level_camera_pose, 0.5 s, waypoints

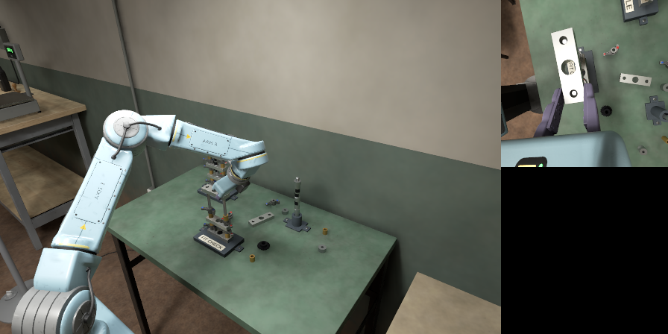R -103 564 904, -44 82 37, 63 -1 77, 30. Base. Camera 767, -2 47 88, 100 5 0
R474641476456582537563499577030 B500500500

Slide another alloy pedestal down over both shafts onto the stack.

R474643476456582537563499577001
